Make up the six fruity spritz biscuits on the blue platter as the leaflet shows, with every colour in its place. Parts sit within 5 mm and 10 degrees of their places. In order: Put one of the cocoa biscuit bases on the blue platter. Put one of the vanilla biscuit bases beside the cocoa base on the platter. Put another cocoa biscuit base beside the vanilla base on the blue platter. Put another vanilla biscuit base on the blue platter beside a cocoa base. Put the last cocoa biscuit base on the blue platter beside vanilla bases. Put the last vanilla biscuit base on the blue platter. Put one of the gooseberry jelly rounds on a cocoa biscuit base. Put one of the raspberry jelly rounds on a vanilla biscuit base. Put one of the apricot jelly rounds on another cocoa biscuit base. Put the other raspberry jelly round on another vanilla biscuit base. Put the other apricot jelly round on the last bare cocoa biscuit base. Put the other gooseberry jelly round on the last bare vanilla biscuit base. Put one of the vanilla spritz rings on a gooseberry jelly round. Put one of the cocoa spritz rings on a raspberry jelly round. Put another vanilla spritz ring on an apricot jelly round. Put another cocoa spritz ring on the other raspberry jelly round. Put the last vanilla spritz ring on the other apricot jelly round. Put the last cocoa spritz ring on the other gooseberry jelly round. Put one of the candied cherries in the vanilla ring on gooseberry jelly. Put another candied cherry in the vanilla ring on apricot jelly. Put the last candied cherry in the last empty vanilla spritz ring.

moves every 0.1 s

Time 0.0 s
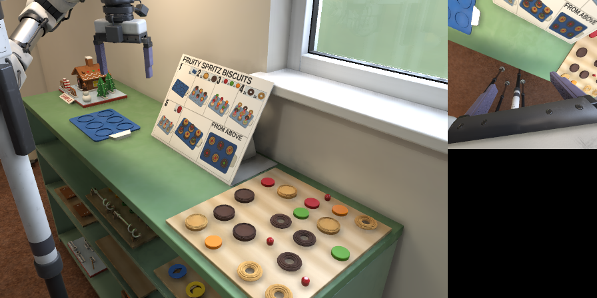C528 R437569475500600499597500476110e373535534

hold
B500499496
B500498485
B501496470
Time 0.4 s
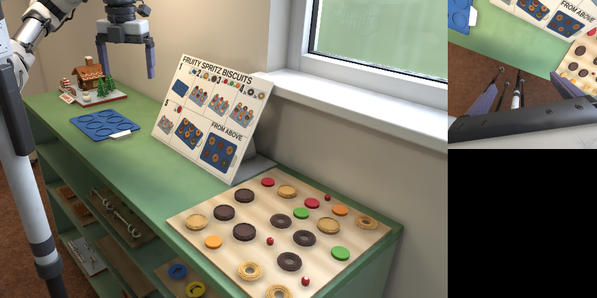C528 R439569473500600499596500473110e375535533

B501494456
B501492445
B501491436
B501491431
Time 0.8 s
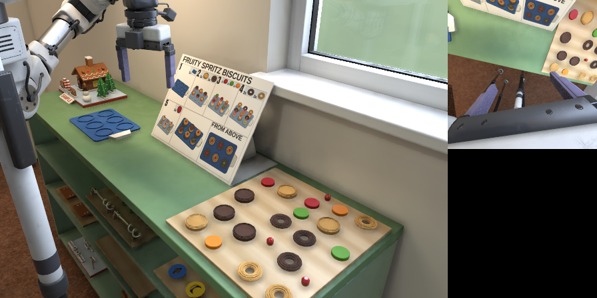C528 R455569455500600499590500457110e400535527

B501491430
B501491433
B501491439
B501493448
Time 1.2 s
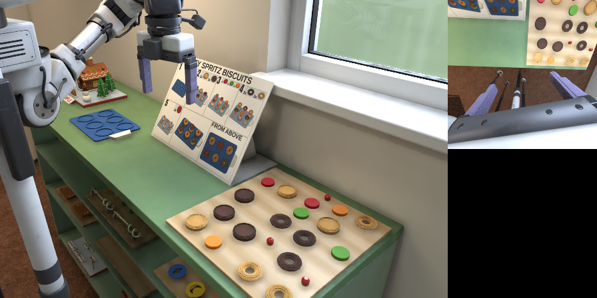C528 R468569433499600500580500440110e429535513

B501494460
B501496473
B501499488
hold
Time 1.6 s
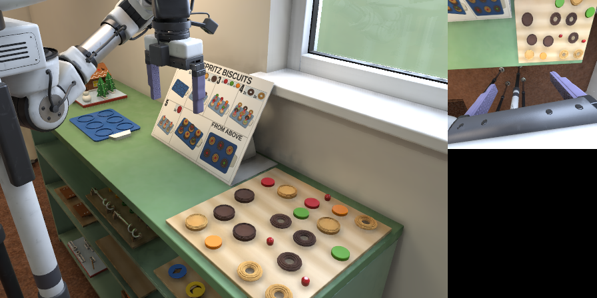C528 R472569424499600500576500435110e441535505

hold
hold
hold
hold
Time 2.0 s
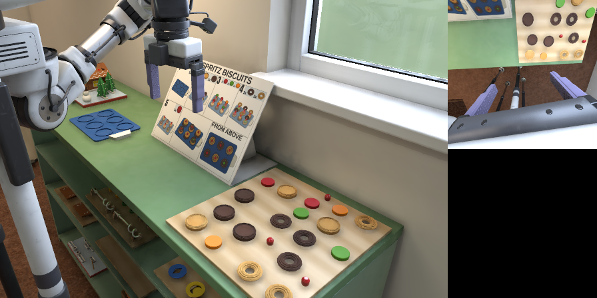C528 R472569425500600500576500435110e441535506

hold
R503508500500502500460
R508518501500505500460
R514531502500509500460
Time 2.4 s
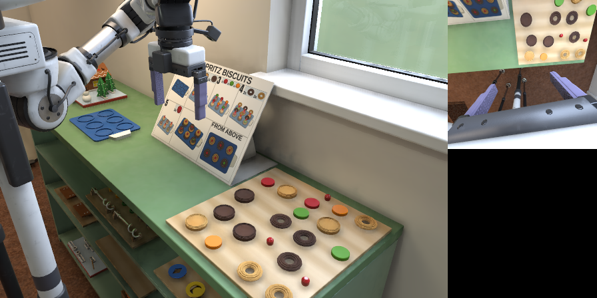C528 R474574425499600500573500431110e442537506

R519542502500513500500
R521548502500515500460
R522549502500515499468
R521550502500515499500
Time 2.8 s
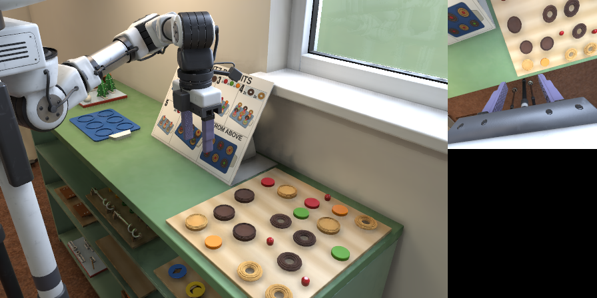C528 R483595426499600500556500417061e448550507

R520550502500515499500
R520550502500515499500
R520549502500514500500
R520546502500513500500
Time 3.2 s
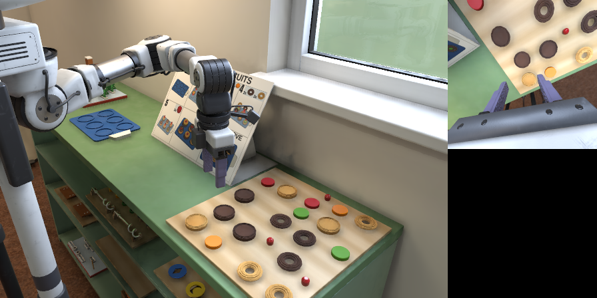C528 R492616427499600500537500407061e452563507

R519542502500511499500
R515531502501507499500
R511518502
R506507501
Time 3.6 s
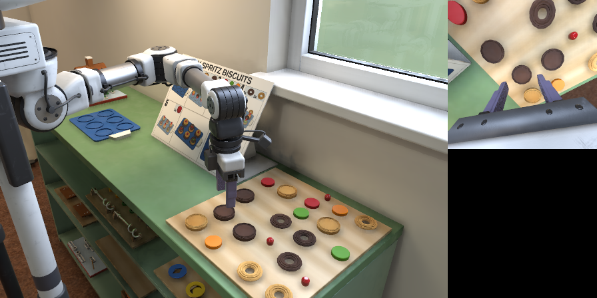C528 R498628427500600500529500404061e455570506

R502502500
hold
hold
R498511501499501500500
R496522501
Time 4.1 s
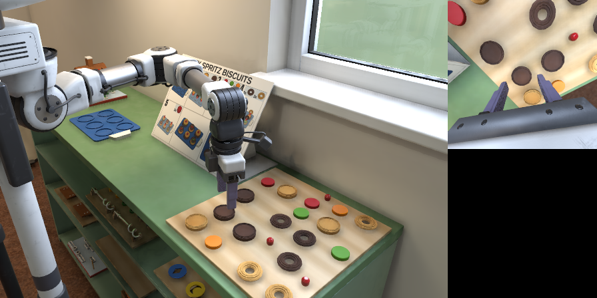C528 R498630427500600500529500404061e455571506

R497524501
R498519501
R499512500
R500507500
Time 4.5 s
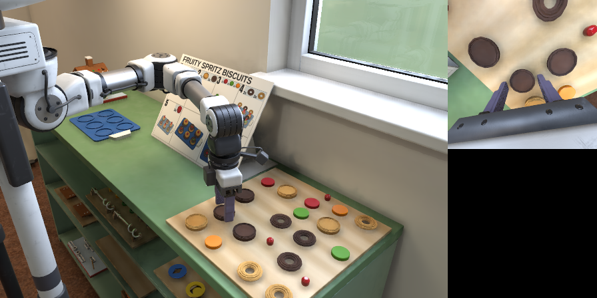C528 R497638428500600499528499404061e454575507

R500503500
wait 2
R500500500
R500500500500500500497
hold
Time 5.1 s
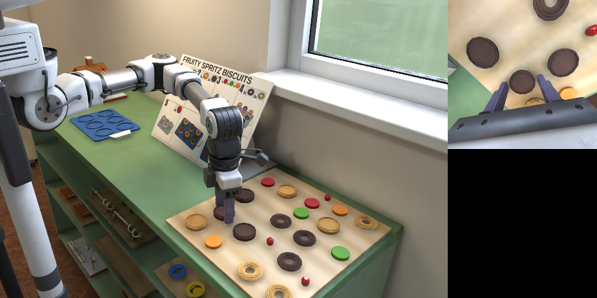C528 R497639428500600499528499404061e454576507

hold
hold
R500500500500500500497
hold
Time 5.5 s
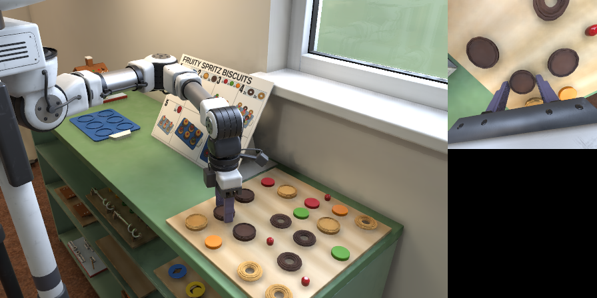C528 R497639428500600499528499404055e454576507

R500500500500500500497
hold
R500500500500500500497
hold
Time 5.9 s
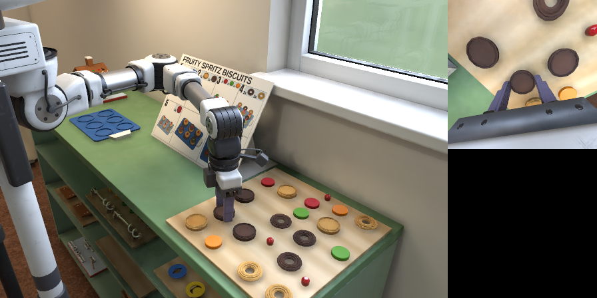C528 R497639428500600499528499404050e454576507

R500500500500500500497
hold
R500499500
R500491500
R499482502
R493474510501498500500
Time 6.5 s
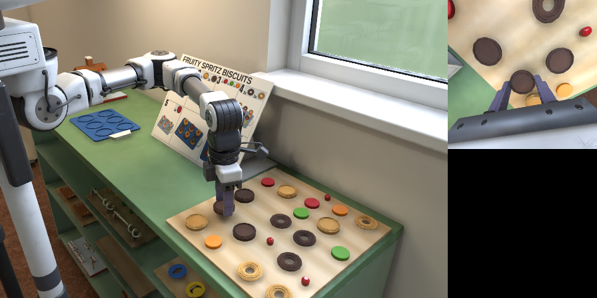C528 R496634428500600500529500404050e454574507

R486472519501496500500
R479478531500493500500e466493524
R472486540500492500500
R469492544500491500500
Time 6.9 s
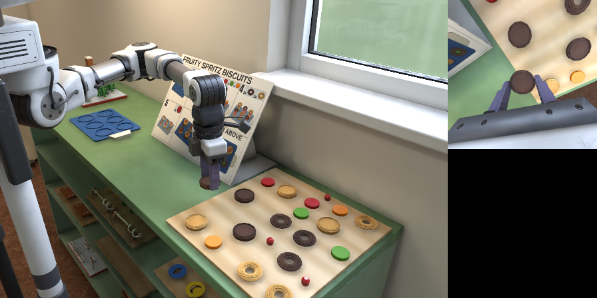C528 R486625443501600500538500408050e440570516

R468495545500491501500
R467497545500491501500
R467498546500491500500
R468499546500490500500e435505511
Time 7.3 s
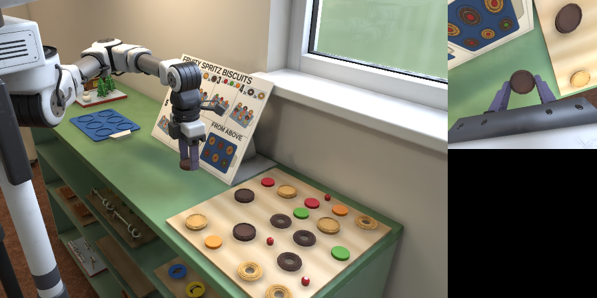C528 R473624462501600500551499414050e413569526

R468499545500490501500
R468500545500491501500
R467500546500491500500
R467500546501491500500
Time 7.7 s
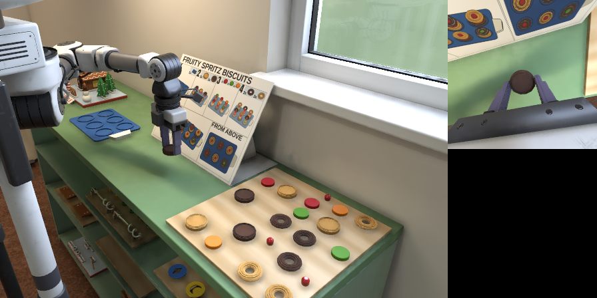C528 R459624482501600499562499422050e384571528

R468500545501491501500
R468500545500491501500e447506484
R468500546500491501500
R468500546500491500500
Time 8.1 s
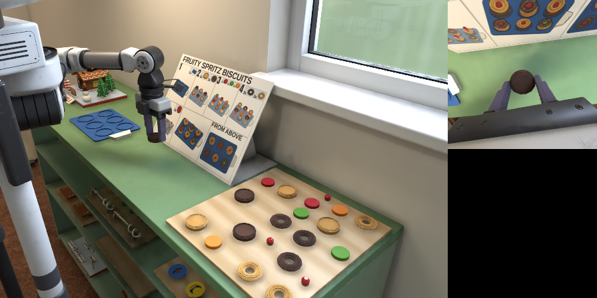C528 R445624502500600499572499431050e360574521

R468500545501490500500
R468500545501490501500
R467500546500491501500
R467500546500491500500
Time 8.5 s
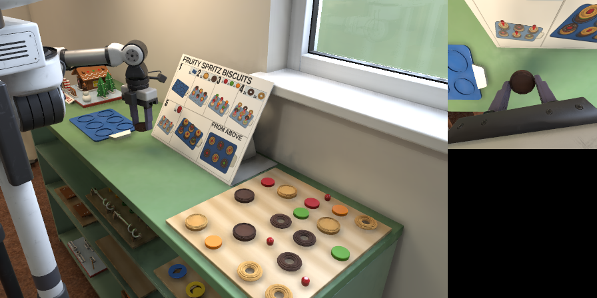C528 R432624522500600499581499442050e344574512

R468500545501491500500e479503484
R468500545501491501500e483502487
R468500545500491501500e488500490
R468500545500490500500e490500491
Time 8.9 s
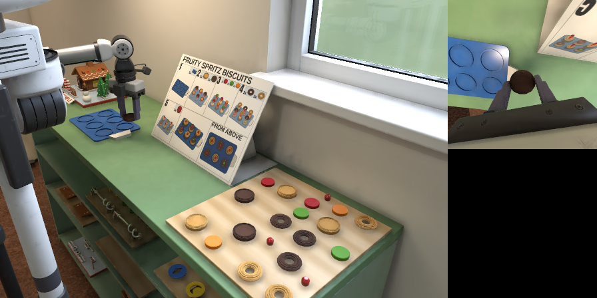C528 R418624541500600499588499453050e336575507

R468500545501490500500e492500493
R468500545501491500500e497498497
R468499546500491500500e500498500
R468499546500490500500e502497502
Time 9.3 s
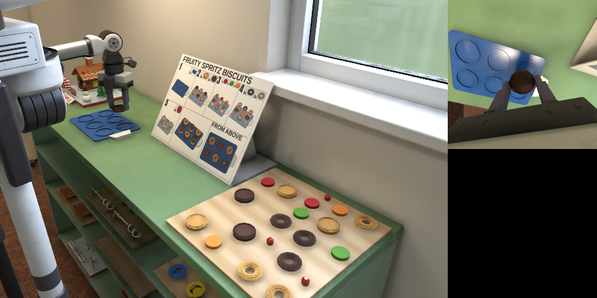C528 R404624561501600499594499467050e335574505

R468499545501489501500e505497505
R468499545501490501500e507498507
R469500545501490500500
R471504543501491500500
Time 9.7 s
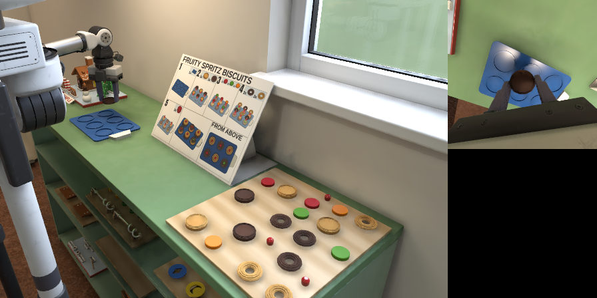C528 R390624581501600499598499482050e338573508

R473507539501493501500
R481508528501496501500
R489507517
R495505508501499500500
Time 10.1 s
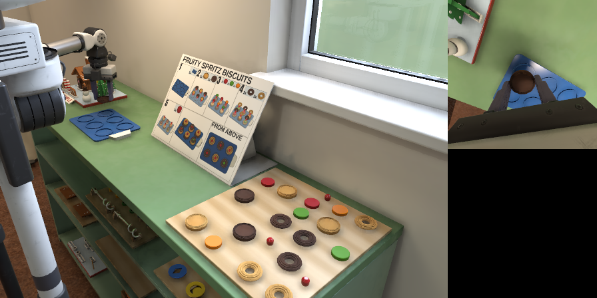C528 R383627591500600500599500487050e342574511

R499502503
hold
hold
R502513496500500501500
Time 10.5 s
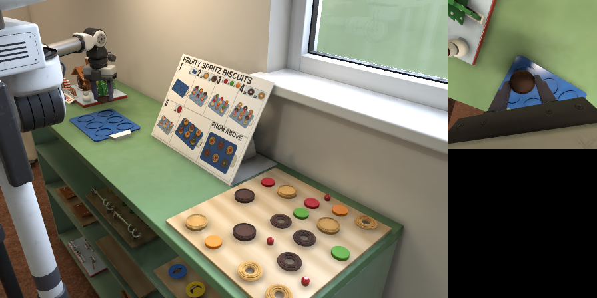C528 R383628591500600500599500487050e343574511

R503525493
R502527493
R501521496
R500514498
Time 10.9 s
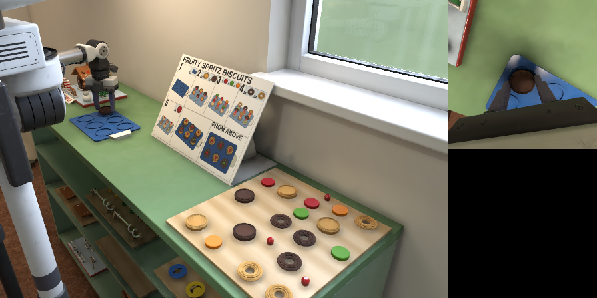C528 R384638589500600500599500487050e341579510

R500509499
R500505500
hold
hold
R500500500500500500511
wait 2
